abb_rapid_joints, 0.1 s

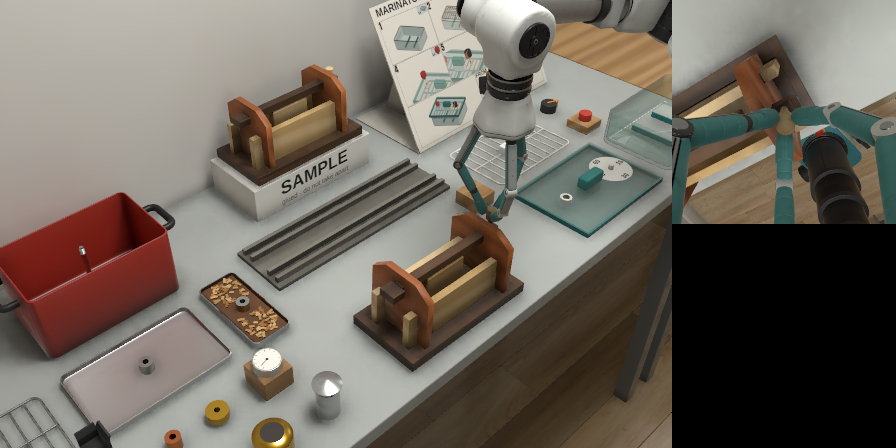R joints 105 55 -86 117 -78 98 47, 411 -173 146, 1 1 -100, -96 -27 -1, 12, tips 0 -11 200, 11 7 200, -11 7 200. Torso joints 319. Base. Camera 64 688 865, 46 -62 -63, -82 -58 -3
MoveAbsJ [105.0,55.3,-86.2,117.3,-78.1,98.0,47.2], vmax, fine, tool0;
g_MoveTo 12.1;
Set_thumb [0.0,-11.1,199.8];
Set_index [11.5,7.0,199.8];
Set_middle [-10.9,6.8,199.7];
Set_torso [318.6];
Set_base [0.0,0.0,0.0];

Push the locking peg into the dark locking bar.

MoveAbsJ [104.5,55.4,-86.4,117.5,-78.8,97.5,47.2], vmax, fine, tool0;
g_MoveTo 0.0;
Set_thumb [0.0,-6.9,198.5];
Set_index [5.8,3.9,197.7];
Set_middle [-4.6,2.6,197.5];
Set_base [0.0,-0.2,0.0];
